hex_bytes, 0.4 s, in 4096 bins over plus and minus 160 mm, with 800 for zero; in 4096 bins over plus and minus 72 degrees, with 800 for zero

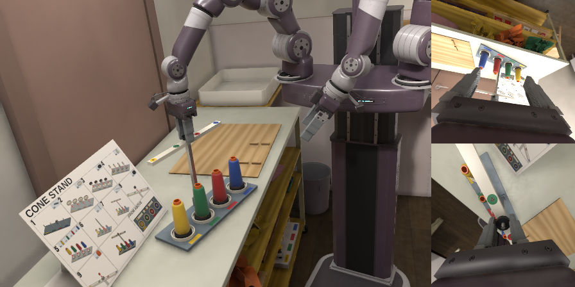R -164 516 1201, 0 100 0, -61 0 79, 29. L 203 500 1110, -58 80 14, -23 -1 -97, 94. Base. Camera 795, -6 42 91, 99 13 0

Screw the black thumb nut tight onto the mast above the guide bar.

8038007F68057FD80A882800800800800800800000800800800
